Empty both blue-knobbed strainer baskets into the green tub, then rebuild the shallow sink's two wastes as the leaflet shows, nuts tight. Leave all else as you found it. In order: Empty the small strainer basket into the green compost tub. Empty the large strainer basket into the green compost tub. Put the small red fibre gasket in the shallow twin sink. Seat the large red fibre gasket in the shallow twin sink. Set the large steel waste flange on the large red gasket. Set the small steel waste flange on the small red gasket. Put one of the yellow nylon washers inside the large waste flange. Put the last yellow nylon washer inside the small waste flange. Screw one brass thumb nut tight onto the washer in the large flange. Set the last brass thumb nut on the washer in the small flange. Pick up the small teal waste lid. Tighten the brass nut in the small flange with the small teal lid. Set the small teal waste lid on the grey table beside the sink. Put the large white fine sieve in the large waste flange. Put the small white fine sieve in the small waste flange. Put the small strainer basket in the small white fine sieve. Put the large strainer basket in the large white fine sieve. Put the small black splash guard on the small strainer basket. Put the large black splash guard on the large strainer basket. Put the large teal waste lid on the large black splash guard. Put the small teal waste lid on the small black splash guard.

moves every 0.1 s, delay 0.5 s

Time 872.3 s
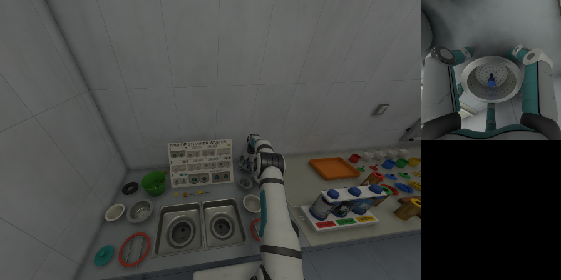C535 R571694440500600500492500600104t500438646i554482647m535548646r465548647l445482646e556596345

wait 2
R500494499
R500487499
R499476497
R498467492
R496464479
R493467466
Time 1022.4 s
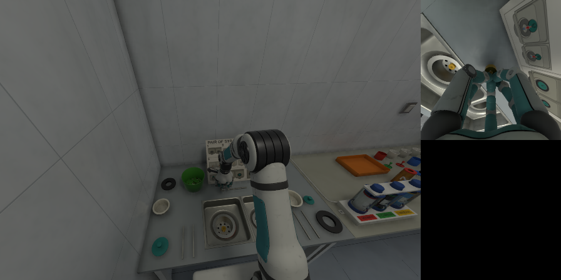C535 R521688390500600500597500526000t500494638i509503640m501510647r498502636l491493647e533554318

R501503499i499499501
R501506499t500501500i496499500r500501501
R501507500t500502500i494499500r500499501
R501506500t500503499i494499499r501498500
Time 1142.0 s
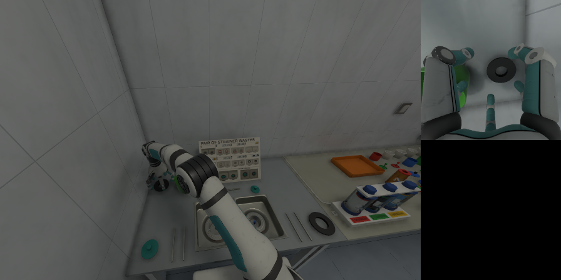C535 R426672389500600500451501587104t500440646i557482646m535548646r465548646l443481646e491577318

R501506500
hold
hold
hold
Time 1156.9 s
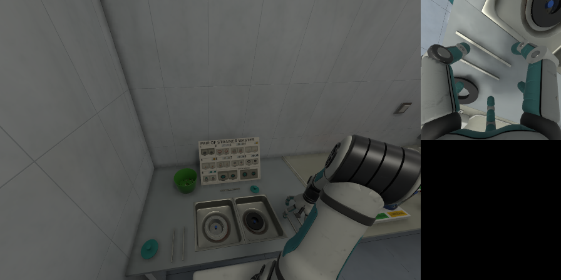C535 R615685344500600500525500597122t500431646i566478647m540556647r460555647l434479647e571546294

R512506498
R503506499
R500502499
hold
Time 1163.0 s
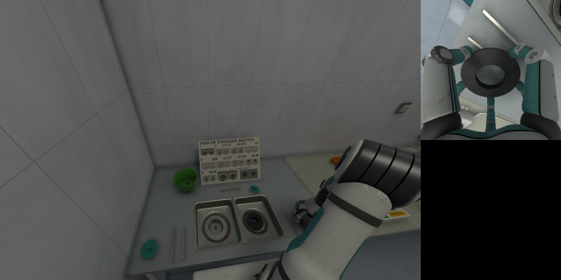C535 R625687341501600500515500599110t500436647i559480647m537550646r463551647l440480647e577548295

R447499501500494500500
R447500501500494501500
R447500501500493501500
R447499501500493501500
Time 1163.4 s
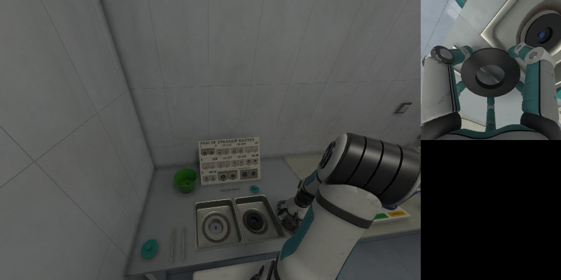C535 R601687341501600500504500600110t500436647i559480647m537550646r463551647l440480647e566543293

R447500501500493501500r509491500
R447500501500493501500
R447500501500493501500
R447499502500493501500
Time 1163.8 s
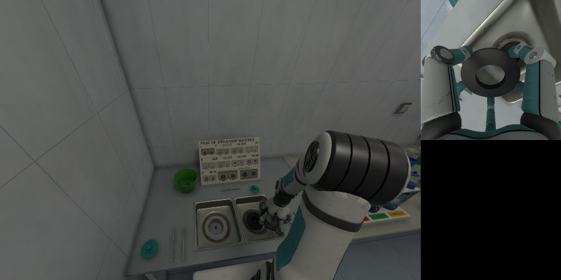C535 R577687342501600500494500600110t500436647i559480647m537550646r463551647l440480647e555540291

R447499502500493502500
R447499502500494502500
R448500501500494501500
R448501501500493501500
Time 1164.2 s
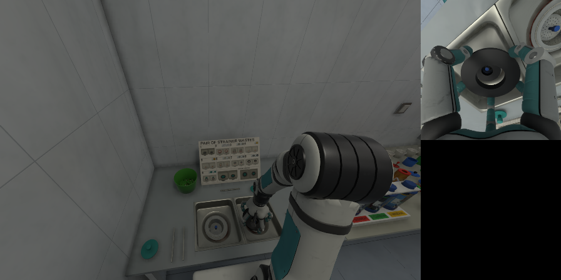C535 R554687342501600500483500599110t500436647i559480647m537550646r463551647l440480647e547539289

R452503502500493501500t500507500r508490500
R458508502500494501500
R471522502500496501500
R485534501500497501500
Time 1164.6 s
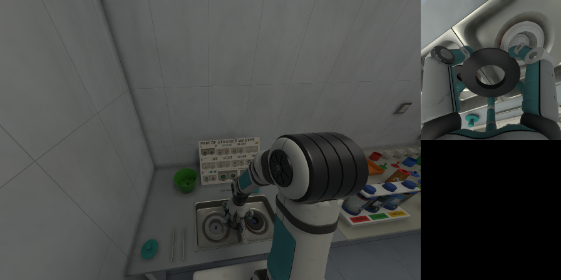C535 R530687343501600500473500596110t500436647i559480647m537550646r463551647l440480647e539539289

R495537501500498502500
R500535500500498501500
R502528500
R501520499
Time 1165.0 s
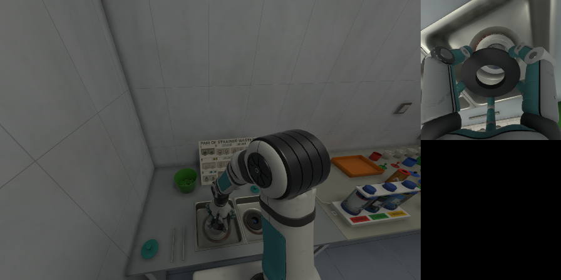C534 R510691344501600500464500593110t500436647i559480647m537550646r463551647l440480647e531541293

R501513499
R501508499
R501504500
hold
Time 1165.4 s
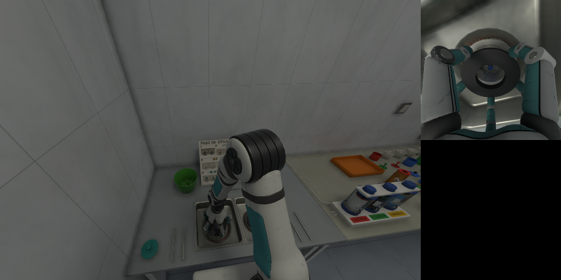C535 R508707344501600500461501592110t500436647i559480647m537550646r463551647l440480647e524549307

hold
hold
hold
hold
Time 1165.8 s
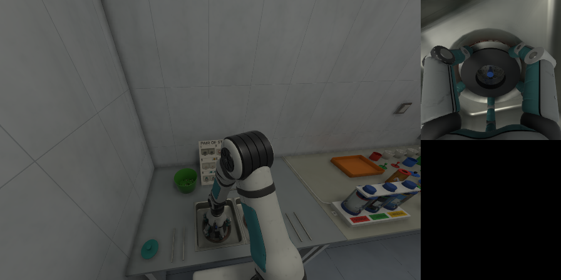C535 R508712344500600500461500592110t500436647i559480647m537550646r463551647l440480647e521553313

R502499499r507489499
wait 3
Rt500504500i493502500m496495500r504495500l507502500
Rt500501500i500500501m500500501r500500501l500501500
Rt500499500i501500500m500501500r500501500l499500500
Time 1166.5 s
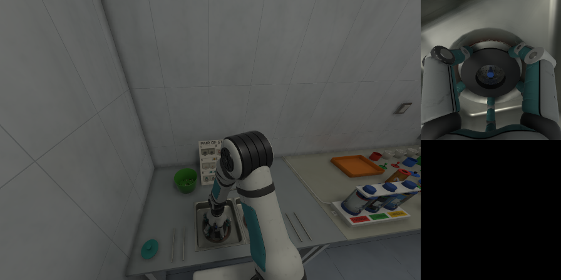C535 R508713344500600500461500592110t500436647i559480647m537550646r463551647l440480647e521554313

Rm500501500
Rt500499500i501500500r499500500l499499500
Rt500499500m501500500r499501500
Rt500497500i503499500m502502500r498502500l497499500
Ri502499500
Ri502499500r499501500l499500500
Rm501501500
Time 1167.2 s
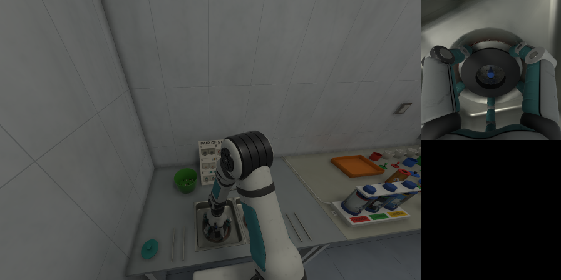C535 R508713344500600500461500592114t500435647i561480647m538552647r462553647l438480646e521554313

Rm500501500
R501498500
hold
Rt500501500
R501499499
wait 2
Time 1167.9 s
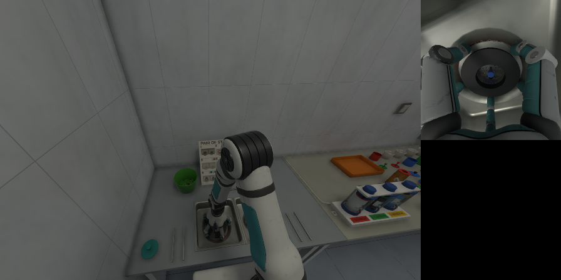C535 R508713344500600500461500592119t500432647i564479647m540554647r460554647l436479647e521554313

R501495499
R501489499
R501479499
R500470499
R495463496
R487460493t500502500i500501500m499499500r501500500l502501500
R475466489t500505500i496502500m497496500r503497500l505502500
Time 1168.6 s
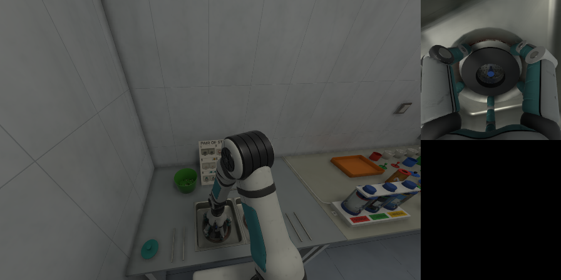C535 R508712344500600500461500592118t500433647i564479647m539554647r460554647l436479647e522553312

R465476484t500508500i493503500m495493500r505494500l508503500
R458485482t500510500i490503500m494492500r506492500l510503500
R456489481t500508500i489503500m493491500r506491500l511503500
R456491481t500506500i489503500m493491500r507491500l511504500
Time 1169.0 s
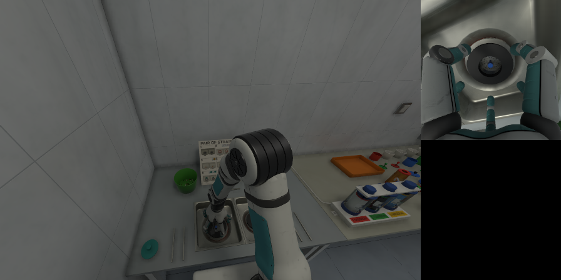C535 R508702344500600500461500592118t500433647i564479647m539554647r460554647l436479647e525545302

R456492481t500505500i489503500m493490500r507490500l511504500
R456492481t500507500i489504500m493490500r507490500l511504500
R455491480t500509500i489504500m493490500r507490500l511504500
R455491480t500511500i489504500m493491500r507490500l511504500
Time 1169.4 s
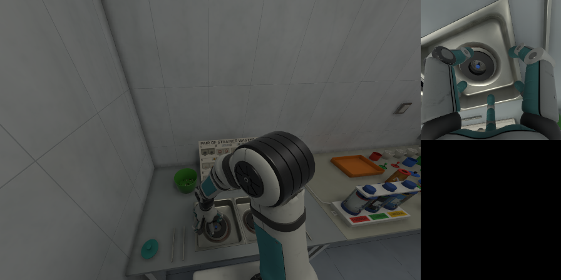C534 R493688338501600500461500592104t500441647i558482647m535548647r465549647l443482646e524541290

R456491481t500511500i489504500m493491500r507491500l511504500
R456491481t500511500i489504500m493491500r507491500l512503500
R456491481t500511500i488504500m493490500r507490500l512503500
R458492481500500501500t500511500i494502500m497495500r504495500l505501500
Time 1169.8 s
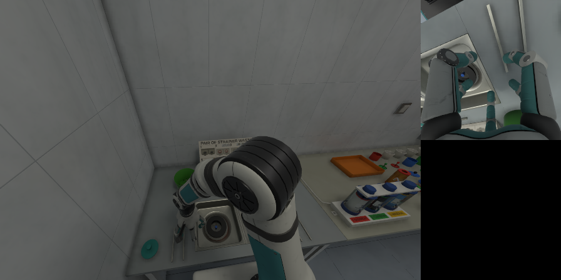C534 R473685329501600500461500592080t500449647i545485647m527537647r473538647l456486647e518541286

R460492482t500511499i494502499m497495499r504495499l505502499
R467494485t500503499i494502498m497495498r503495498l505502498
R476498489t500504498i489503496m493491496r507490496l511504496
R486503494t500502500i499500500m499499500r501499500l501500500
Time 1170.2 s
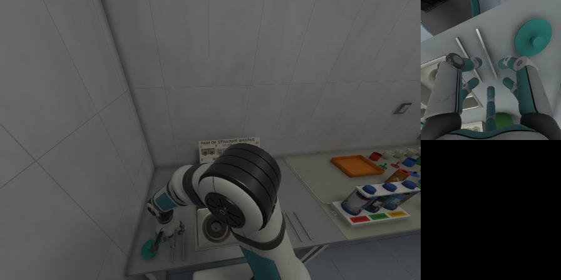C534 R452681321501600500461500592053t500462647i532490647m519526647r481527647l469490647e511543283

R495506497t500501500i499500500m499500500r500499500l499500500
R499504499t500504499i496501498m498497498r502497498l502501499
Rt500501501i502499501m502502501r498502501l498499502
Rt500500501i500500501m501500500r500500501l500500501
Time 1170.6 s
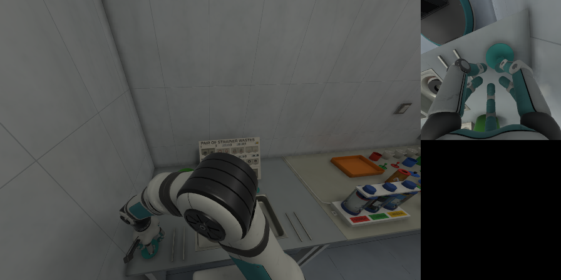C534 R435678313501600501461500592033t500474646i523493647m514519646r486520647l477492646e503546281

Rt500503499i497501499m498497499r502497499l504501499
Rt500500501i503499501m502502502r499502501l498499501
Rt500500501m502503502r498503501
Rt500498501
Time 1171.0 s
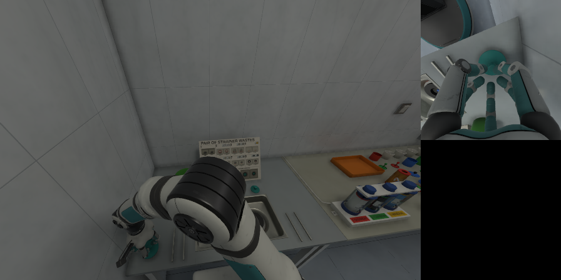C534 R431680312500600500461500592026t500476646i519494645m511516645r488516645l480494645e500548282

hold
R501500499
R500503500
R500507500
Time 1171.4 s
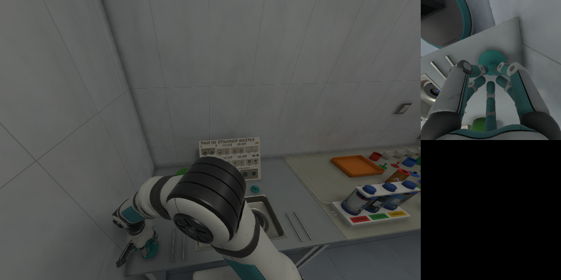C534 R431680312500600500461500592025t500478646i519494646m512516646r489516645l481494646e500548282

R500511500
R499513500
R499513500
R501512499
R502510499
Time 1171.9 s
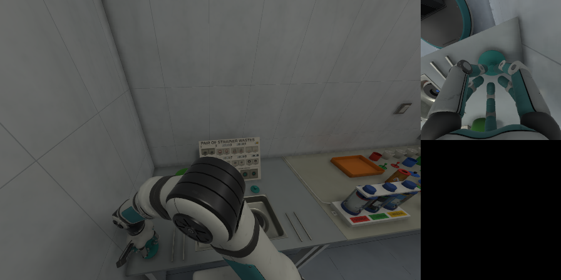C534 R431680312500600500461500592030t500477647i522493647m513518647r487518646l478493647e499548282

R501508499
R501504500
hold
hold
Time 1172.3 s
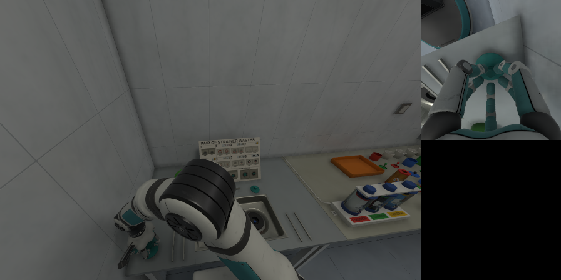C534 R430685312500600500461500592030t500477647i522493647m513518647r487518646l478493647e496551283

Rt500502500i498501500m499498500r501499500l502501500
Rt500505500i495502500m497496500r503496500l505502500
Rt500505500l505502500
Rt500505500i495502500m496495500r503496500l506502500
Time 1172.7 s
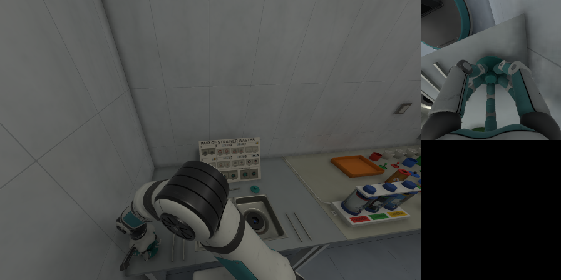C534 R430690312500600500461500592030t500477647i522493647m513518647r487518646l478493647e494552284

Rt500505500i495502500m496495500r503496500l506502500
Rt500505500i495502500m498497500r503496500l506502500
Rt500502498i496501498m497496497r502497498l504501497
Rt500505496i492502495m494492494r505494495l509503494
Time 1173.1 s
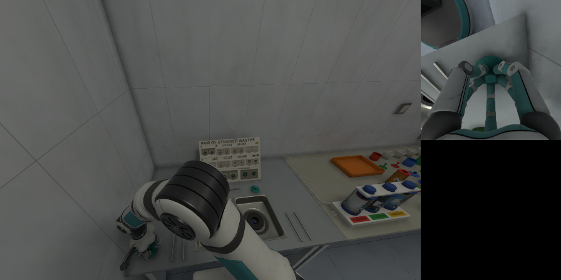C534 R430690312500600500461500592026t500479647i520493647m513517647r487517647l480493647e494552284

Rt500508494i488504492m492489491r507490492l513504491
Rt500509495m492489492
Ri488504493
R501496499t500508496
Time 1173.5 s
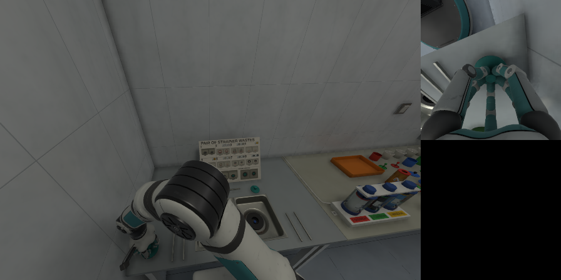C534 R430690312500600500461500592018t500483648i516495648m510514648r490514648l484495649e494552284

R501493499
R501488499
R501486500
R501488500
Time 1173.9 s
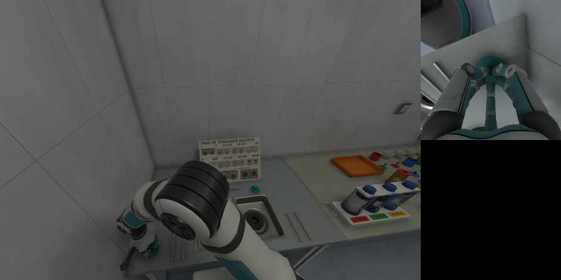C534 R430690312500600500461500592016t500484646i515495646m509513646r490513646l485495647e494552284

R501491500
R501495499
hold
hold
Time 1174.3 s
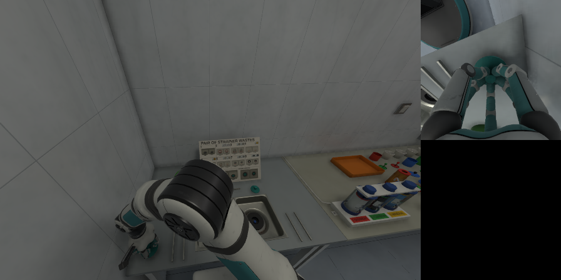C534 R430686312500600500461500592016t500484646i515495646m509513646r490513646l485495647e495551283

hold
R504497501
R509495503
R518496507
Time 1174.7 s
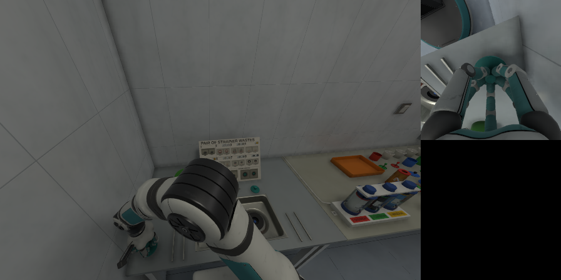C534 R430684312500600500461500592016t500484646i515495646m509513646r490513646l485495647e497550283

R527498511
R537499514
R544498517
R547498518500501500500
R548499519
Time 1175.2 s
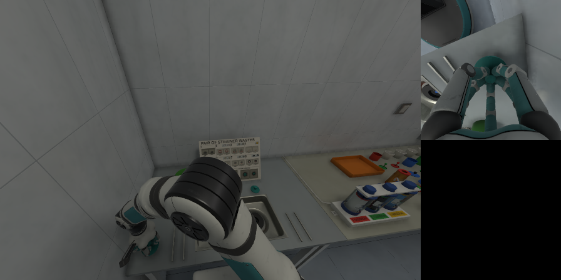C534 R433683313500600500461500592016t500484646i515495646m509513646r490513646l485495647e499549283

R548499519
R548499519
R547499519
R547499518
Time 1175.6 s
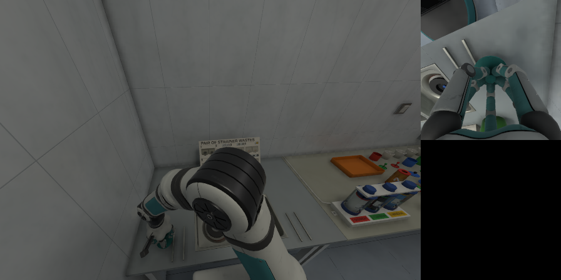C534 R449682320500600500461500592016t500484646i515495646m509513646r490513646l485495647e507545284

R548499519
R548498519
R548499519
R547500518
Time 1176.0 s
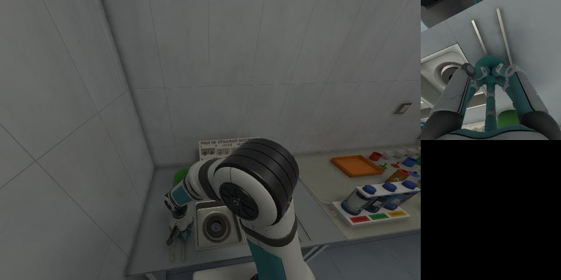C534 R470682328499600500462500592016t500484646i515495646m509513646r490513646l485495647e517541285

R542504516
R534511513m493490494r507491495l513505493
R521525509
R510536504500501499500
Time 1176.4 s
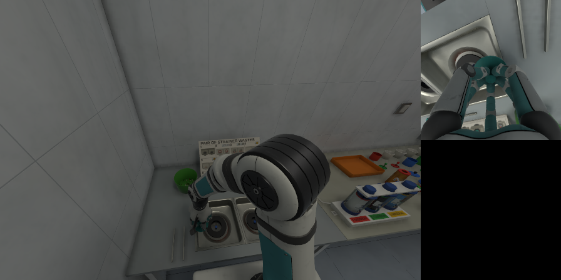C535 R491682337499600500462500592016t500484646i515495646m509513646r490513646l485495647e526539285

R504537501
R502532500
R501524499
R501517499
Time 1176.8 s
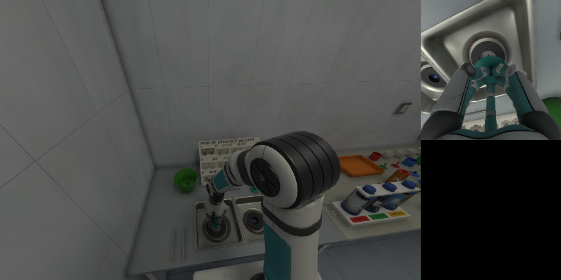C534 R507686343499600500462500592016t500484646i515495646m510513647r490513646l485495647e531539289

R501512499
R501508500
R501504500
hold
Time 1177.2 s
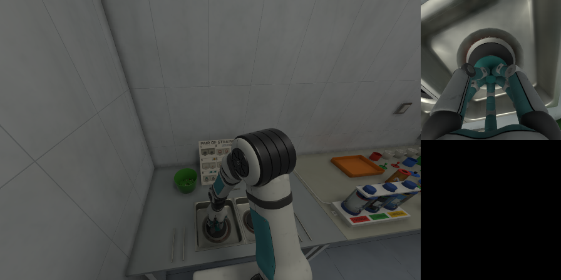C535 R509702344500600499463501593016t500484646i515495646m510513647r491513646l485495647e526546303

hold
Rt500506497i490502494m495492495r505493495l510503494
Rt500502499i497501498m498497498r502498498l503501498
R501499499t500499500i501500500m500501500r500501500l499500500
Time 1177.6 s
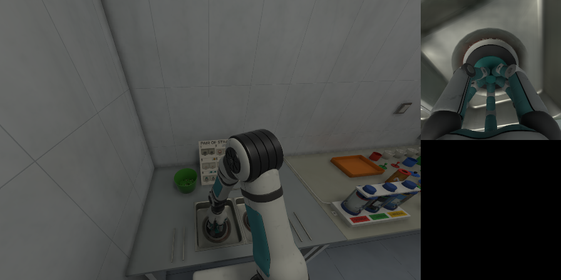C535 R509707344500600500463500593016t500484646i515495646m510513647r491513646l485495647e523550309

Rm500501500
Rt500499500m500501500r500501500
Ri501500500m501501500r499501500l499500500
Rt500497500i503499500m502502500r498502500l497499500
Rr498502500
Rt500498500m502502500l497499500
hold
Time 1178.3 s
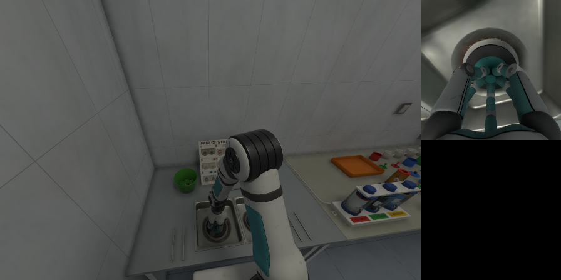C535 R509707344500600500463500593019t500482646i517495647m510514647r490514646l483495647e523550309

Rm500501500
hold
R501498499t500499500
hold
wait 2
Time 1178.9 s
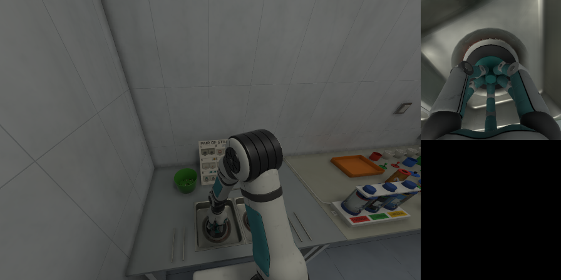C535 R509707344500600500463500593026t500479646i520494647m513517647r488517647l479494647e523550309

R500495500
R501489500
R504480501500501500500
R508474504500503500500t500499500i502499500m501501500r499502500l499499500
R517475512500505500500
R528481520500508500500
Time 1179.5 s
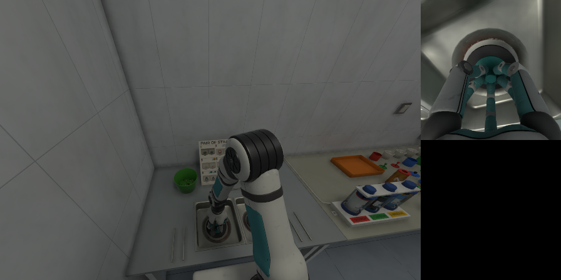C535 R509707344500600500463500593027t500478646i520494647m512517647r488517647l479493647e523550309

R535485526500510500500
R539487527500510500500
R540487528501510500500
R540487529501511500500
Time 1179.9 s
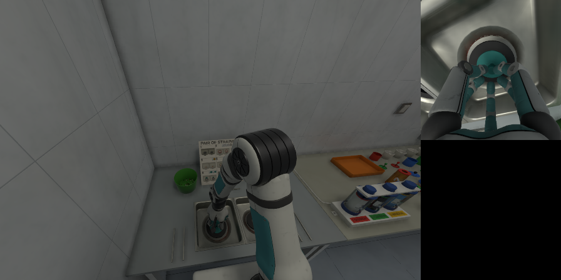C535 R510699345500600500464500593027t500478646i520494647m513517647r488517647l479493647e527545302

R540487529500511499500
R540488528500511499500
R540488528500510499500
R540487528500510499500
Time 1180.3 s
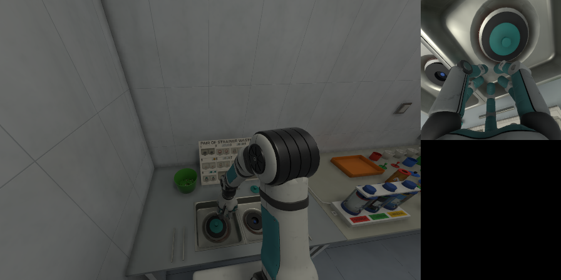C535 R524692356500600500477500597029t500477646i522493647m513518647r487519647l478493647e535544301

R539487528500511500500
R539487528501511500500
R538488528501510499500
R535489526500509499500
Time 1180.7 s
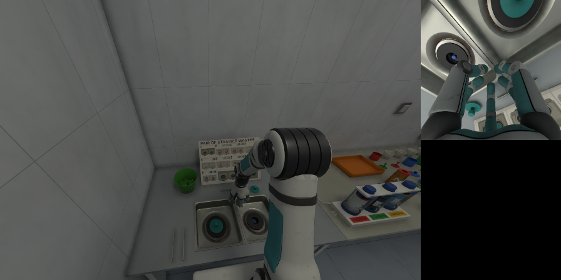C535 R541687368500600500494500600029t500477646i522493647m513518647r487519647l478493647e542545304

R529492521500508500500
R522496515501506500500
R513502508501504499500
R506506503
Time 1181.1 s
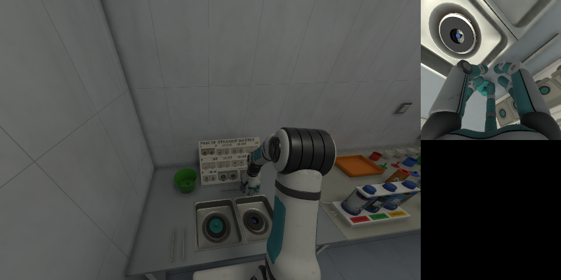C535 R559681381499600500510500599029t500477646i522493647m513518647r487519647l478493647e549548309

R502504501
hold
hold
hold
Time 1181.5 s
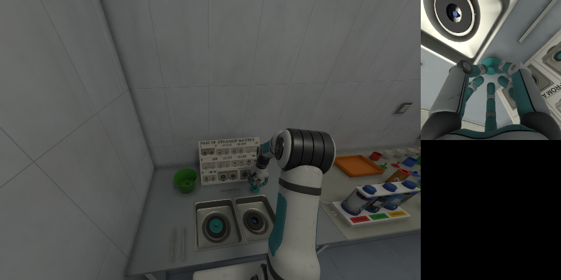C535 R572678391499600500522500597029t500477646i522493647m513518647r487519647l478493647e554552313

hold
hold
hold
R499499499
hold
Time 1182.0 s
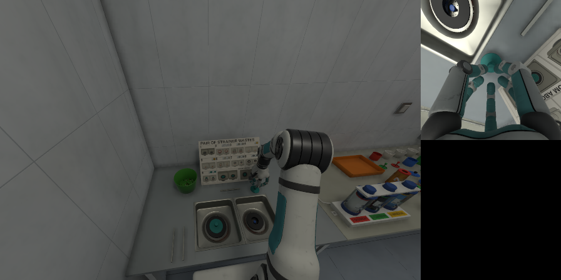C535 R573680392500600500524500597029t500477646i522493647m513518647r487519647l478493647e555553315

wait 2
R500503499
R500507499
R500511498
R500513498
R500513499
R500512499
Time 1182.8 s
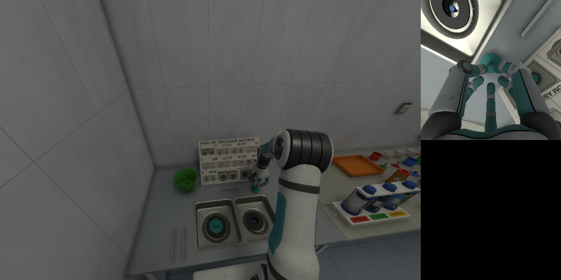C535 R573680392500600500524500597029t500477646i522493647m513518647r487519647l478493647e554553315

R500511499
R500508499
hold
R500500499
